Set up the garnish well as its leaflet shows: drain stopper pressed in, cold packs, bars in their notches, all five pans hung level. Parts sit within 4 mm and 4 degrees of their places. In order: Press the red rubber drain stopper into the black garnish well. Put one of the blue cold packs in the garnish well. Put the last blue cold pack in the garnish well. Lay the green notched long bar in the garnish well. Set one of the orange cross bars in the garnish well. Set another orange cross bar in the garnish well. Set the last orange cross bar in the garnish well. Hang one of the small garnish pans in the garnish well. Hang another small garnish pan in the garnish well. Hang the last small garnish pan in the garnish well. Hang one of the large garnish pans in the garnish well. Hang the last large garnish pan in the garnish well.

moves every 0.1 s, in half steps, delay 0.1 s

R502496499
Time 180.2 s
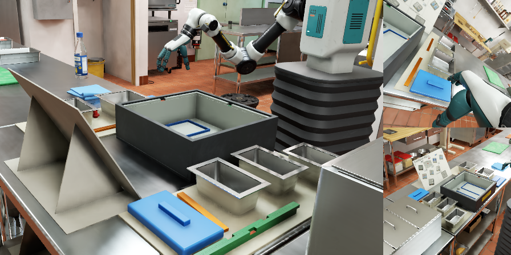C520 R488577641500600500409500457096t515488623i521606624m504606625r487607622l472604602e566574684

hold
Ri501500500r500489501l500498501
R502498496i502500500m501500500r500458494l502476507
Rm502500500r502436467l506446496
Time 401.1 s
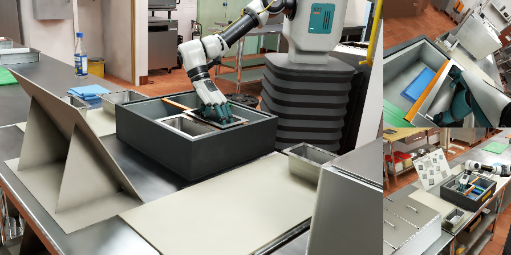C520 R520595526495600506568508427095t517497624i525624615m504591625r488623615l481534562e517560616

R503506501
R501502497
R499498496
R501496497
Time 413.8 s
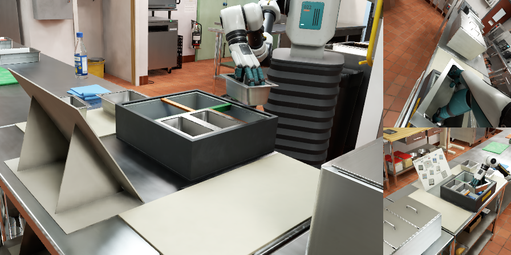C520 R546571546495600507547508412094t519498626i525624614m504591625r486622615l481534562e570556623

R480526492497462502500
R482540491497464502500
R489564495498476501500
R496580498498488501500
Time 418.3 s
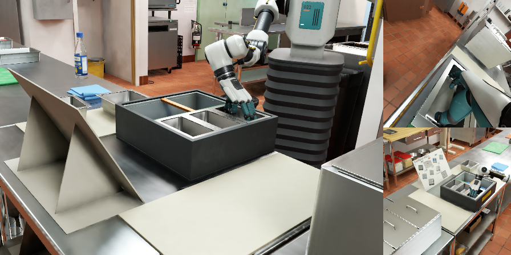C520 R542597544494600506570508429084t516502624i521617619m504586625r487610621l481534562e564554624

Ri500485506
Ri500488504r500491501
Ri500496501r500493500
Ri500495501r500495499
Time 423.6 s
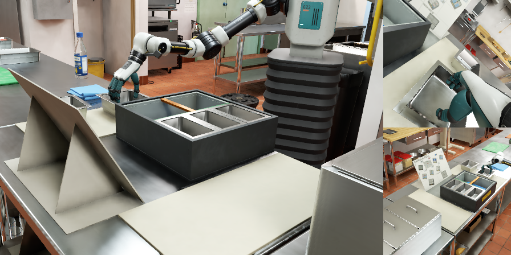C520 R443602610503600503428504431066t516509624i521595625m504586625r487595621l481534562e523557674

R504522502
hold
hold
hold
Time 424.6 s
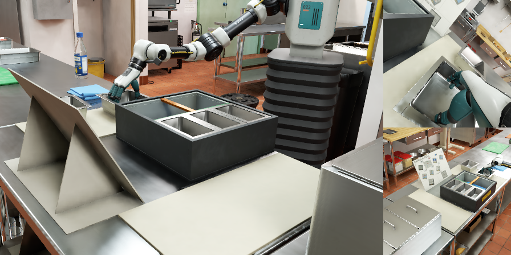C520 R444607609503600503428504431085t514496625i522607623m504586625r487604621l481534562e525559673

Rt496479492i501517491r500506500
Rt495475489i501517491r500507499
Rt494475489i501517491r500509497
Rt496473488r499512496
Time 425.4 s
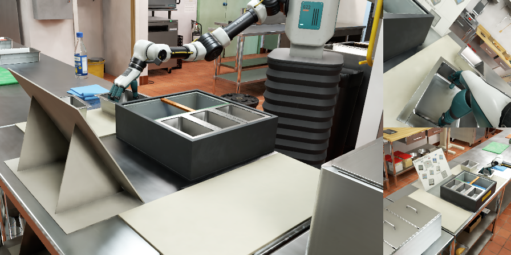C520 R444607609503600502428504431085t502498624i522611622m504586625r487612620l481534562e525559673

hold
hold
hold
R504492502
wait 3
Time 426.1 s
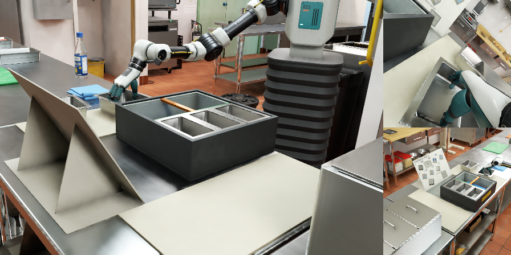C520 R444607609503600503428504431084t499499623i522611622m504586625r487613620l481534562e524559673

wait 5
Rt511504501i499487504r501490502
Rt511505501i499484504r500488503
Rt508506500i499485504r500490502
Rt503504500r500495501
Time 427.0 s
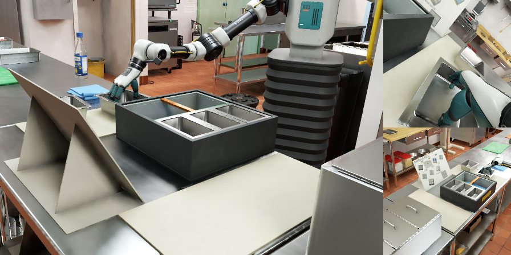C520 R444607609503600503428504431079t507500624i521603624m504586625r487606621l481534562e524558673

hold
Rt501500500
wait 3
R502496503500496500500
R501496504500492500500
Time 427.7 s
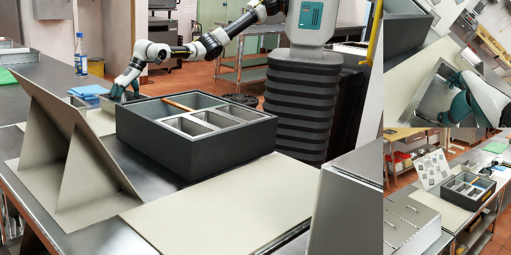C520 R444607609503600503428504431072t510504624i521595626m504586625r487601622l481534562e524558673

R497496507500490500500
R497496507500490500500
R500496507500490500500
R500496507500492500500
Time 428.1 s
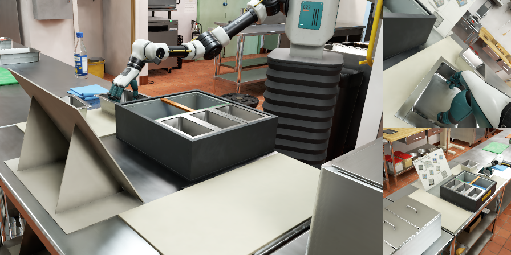C520 R443607610503600503432504427072t510504624i521595626m504586625r487601622l481534562e523557673

hold
R503494501500498500500
hold
hold
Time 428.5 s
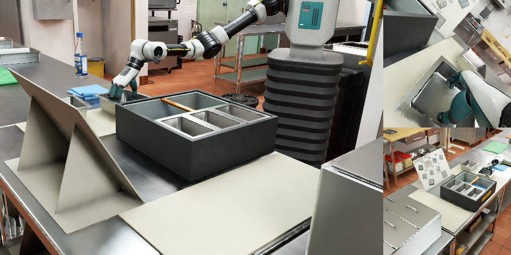C520 R442607611503600503435504424072t510504624i521595626m504586625r487601622l481534562e523556673

R504496502
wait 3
Rt499493500i500500501r500508499
Rt496483498i501518495r500510498
Rt497483497i502519494
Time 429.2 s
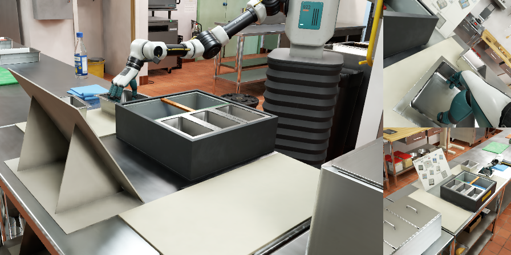C520 R442607611503600503435504424073t510503624i521596626m504586625r487603622l481534562e523556673

Rt498486496i502518493
Rt499482493i502516492r500506498
Rt499481493i502517491r499509496
Rt500481493r499512495
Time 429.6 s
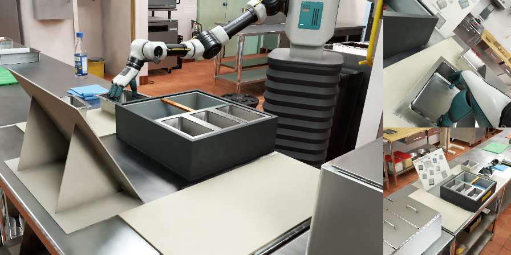C520 R442607611503600503435504424087t507496624i522610622m504586625r488608621l481534562e523556673

Rt501480493r498514494
Rt502475491i503517490r498515493
Rt503474491i503516491r497515493
hold
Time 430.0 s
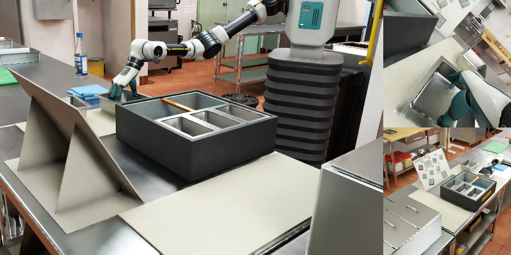C520 R442607611503600504435505424086t507498624i522611622m504586625r488610621l481534562e523556673

hold
hold
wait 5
R503480501
R503458501
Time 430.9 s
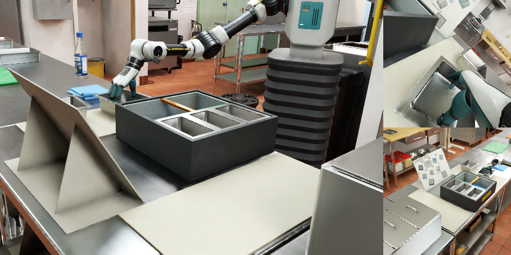C520 R442607611503600504435505424086t507498624i522611622m504586625r487610621l481534562e523556673

R503426501
R504400502
R506382501
R511378498
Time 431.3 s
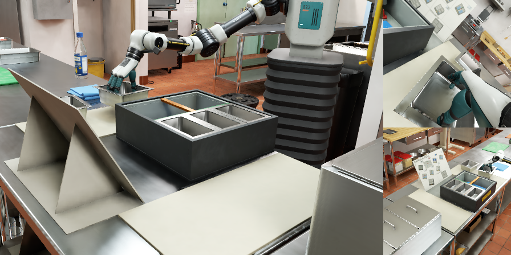C520 R442595611503600503435504424086t508498625i523612622m504586625r487611620l481534562e521554676

R532384483
R557402469500502500500
R580432454500504500500
R595464444500506500500
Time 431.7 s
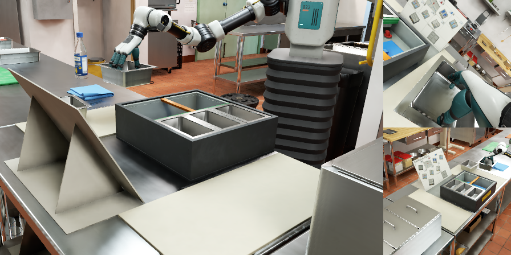C520 R447574608503600503435504424086t508498625i523612622m504586625r487611620l481534562e518550677

R605488437
R606498439500504500500
R608500438500504500500
R606502439500506500500
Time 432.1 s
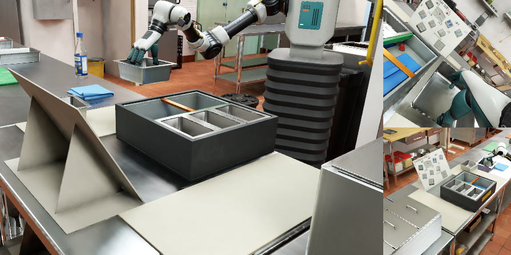C520 R467570596502600503432504427086t508498625i523612622m504586625r487611620l481534562e525558670

R605500437
R605500437500504500500
R605500437502504499500
R604500440502506499500
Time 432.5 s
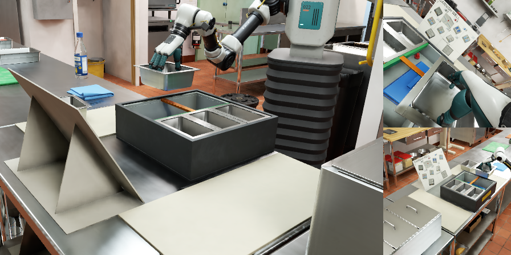C520 R487571583502600503430504429086t508498625i523612622m504586625r487611620l481534562e539566655

R595500444
R582500453500504500500
R560506467
R537510480
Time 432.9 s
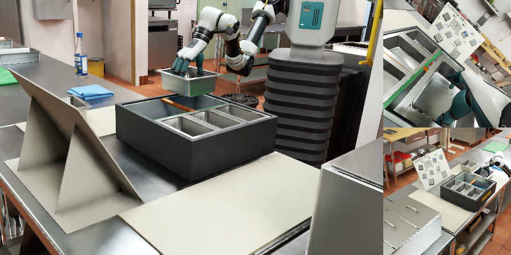C520 R506573572503600503427504432086t508498625i523612622m504586625r487611620l481534562e557569642

R517510493
hold
hold
hold
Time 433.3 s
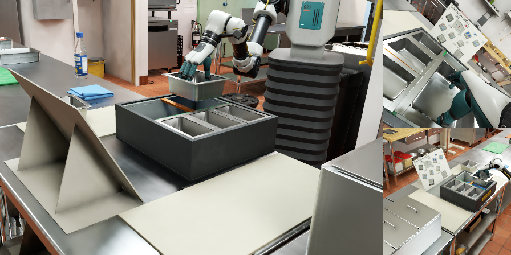C520 R510575569503600503427505432086t508498625i523612622m504586625r487611620l481534562e562570640

hold
hold
R503494501
hold
R503496501
R503496501
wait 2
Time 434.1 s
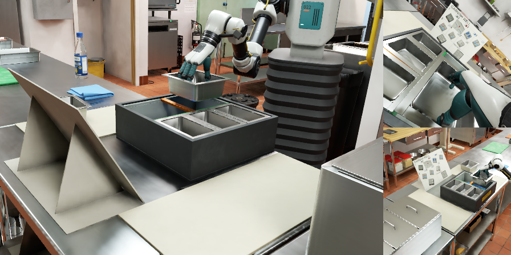C520 R510575569503600503427505432086t508498625i523612622m504586625r487611620l481534562e562570640

R506514506
R506538508502502499500
R506560508
R505566504
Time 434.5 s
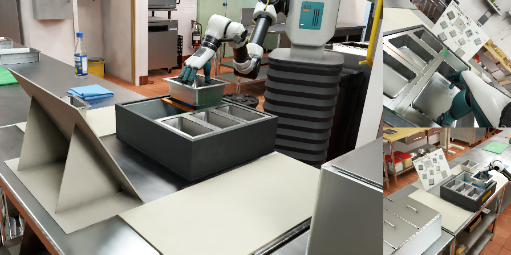C520 R511580570504600504426505432086t508498625i523612622m504586625r487611620l481534562e563572641

R504556502
R503540501
R503520501
hold
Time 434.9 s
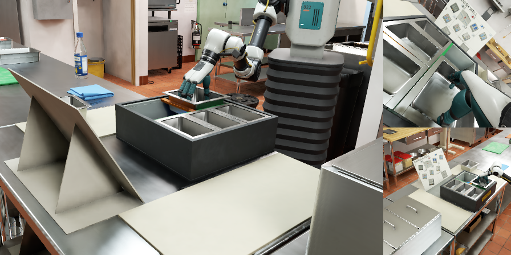C520 R511591570504600504426506433086t508498625i523612622m504586625r487611620l481534562e565576646

hold
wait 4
R503498501
R503502501501498502500
R503506501
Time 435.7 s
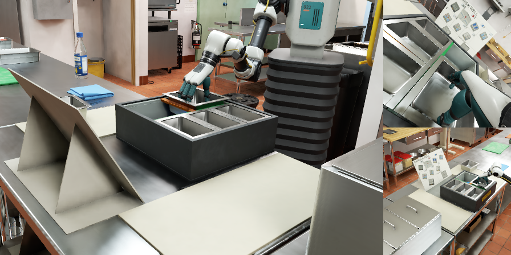C520 R511592570504600504426506433086t508498625i523612622m504586625r487611620l481534562e565576646

R503506501501500502500
R504506502
R504506502
R504504502
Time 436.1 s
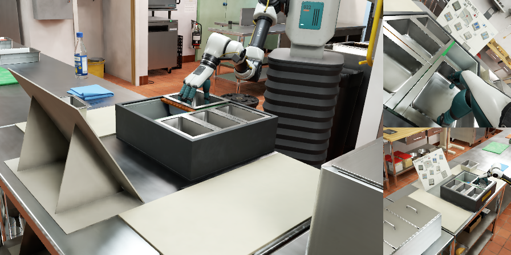C520 R511594570503600505427506432086t508498625i523612622m504586625r487611620l481534562e566577647

R505498504
R506496506
R505496504
R504498502
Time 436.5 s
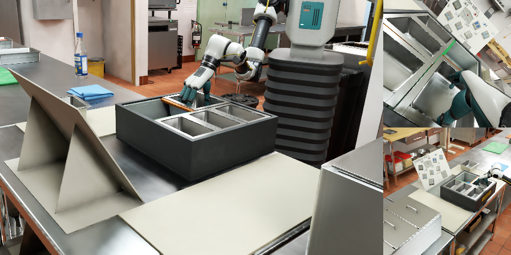C520 R511596570503600505427506432086t508498625i523612621m504586625r487611620l481534562e566577647

R504500502
hold
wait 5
Rt499505499i498488504r500490502
Rr500488502
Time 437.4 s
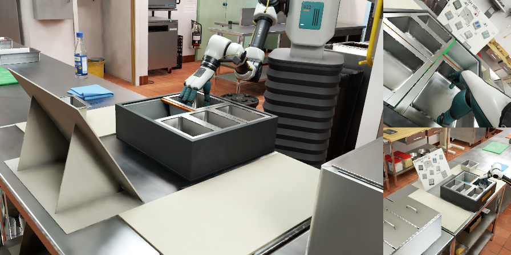C520 R512596570503600505427506432085t508499625i523613621m504586625r487612620l481534562e566577647

Rr500489502
R503498501t500503500
hold
hold
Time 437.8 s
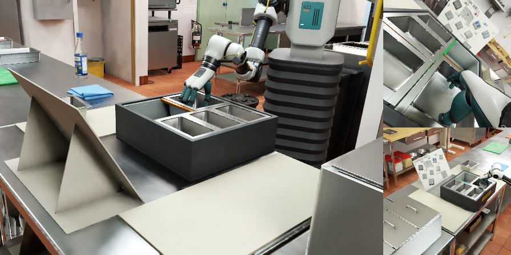C520 R512596571503600505427506432075t507504624i521601625m504586625r487601622l481534562e566577648

hold
hold
hold
R502470503
R501442504
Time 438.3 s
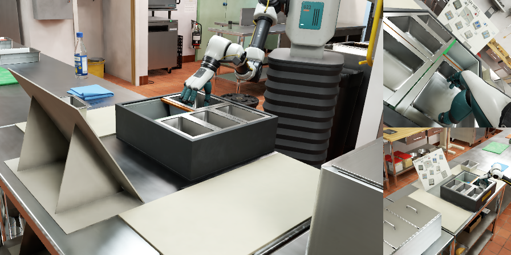C520 R512596570503600505427506432074t507504624i521601625m504586625r487601622l481534562e566577648

R491414508500502500500
R479404516
R458408531500506500500
R439426546500510500500
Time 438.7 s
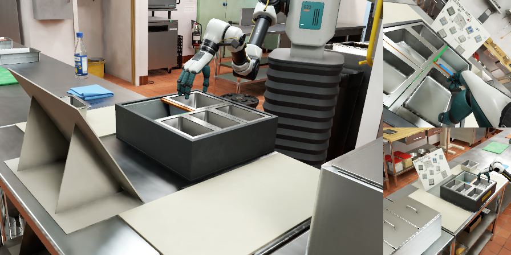C520 R509580572503600505426506433074t507504624i521601625m504586625r487601622l481534562e562574644

R423454558500512500500
R414476562500512500500
R413498565503512501500
R411508564500514500500
